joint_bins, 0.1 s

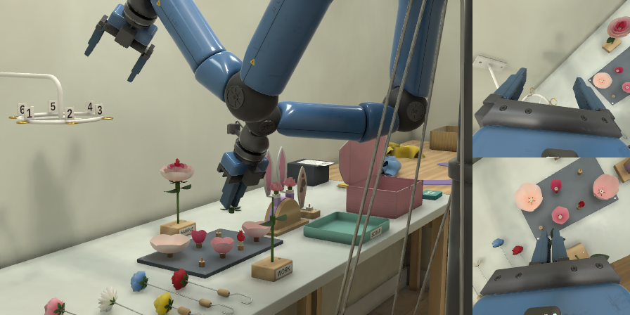R joints -47 -1 96 -28 -84 -111, 424 0 944, 47 -18 -86, -37 -93 0, 10. L joints -9 24 114 2 -95 128, 649 119 1245, 68 -14 -72, -67 -52 -53, 94. Torso joints 845. Base. Camera -385 1310 1296, 51 -84 -16, -86 -52 0

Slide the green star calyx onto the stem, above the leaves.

128 122 141 131 128 114 28 128 128 128 128 128 128 255 128 128 128 128
